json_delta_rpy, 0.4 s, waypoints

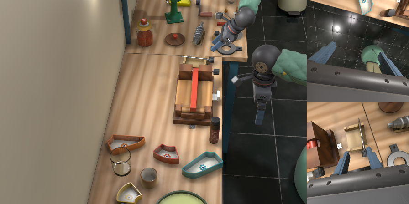R 787 -93 131, 59 -6 -81, -10 -99 0, 43. L 650 511 356, 0 0 -100, 0 -100 0, 110. Base. Camera 841 1534 1420, 10 -69 -72, -99 -11 -4

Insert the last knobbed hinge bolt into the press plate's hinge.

{"right": {"position": {"x": 3.8, "y": -17.7, "z": -51.2}, "rotation": {"roll": -0.4, "pitch": 0.1, "yaw": -0.7}}, "left": {"position": {"x": -0.2, "y": 0.7, "z": -0.3}, "rotation": {"roll": -0.1, "pitch": 0.0, "yaw": 0.0}}, "base": {"forward": -0.1, "left": -0.1, "turn_left": 0.0}}
